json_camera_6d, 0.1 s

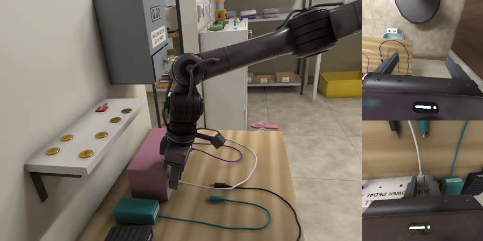R -14 151 700, -10 87 47, -22 44 -87, 25. L 235 -6 251, 10 90 43, -21 44 -87, 110. Base. Camera 489, -10 -90 -44
{"right": {"position": [-0.014, 0.151, 0.700], "rotation": [0.971, 0.194, -0.142, -0.216, 0.445, -0.869], "gripper": 0.025}, "left": {"position": [0.235, -0.006, 0.251], "rotation": [0.972, 0.008, -0.234, -0.213, 0.445, -0.870], "gripper": 0.110}, "base": [0.000, 0.000, 0.000]}

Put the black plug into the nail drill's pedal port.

{"right": {"position": [-0.013, 0.151, 0.701], "rotation": [0.971, 0.195, -0.142, -0.216, 0.444, -0.869], "gripper": 0.025}, "left": {"position": [0.235, -0.006, 0.251], "rotation": [0.972, 0.007, -0.235, -0.213, 0.444, -0.870], "gripper": 0.110}, "base": [0.000, 0.000, 0.000]}
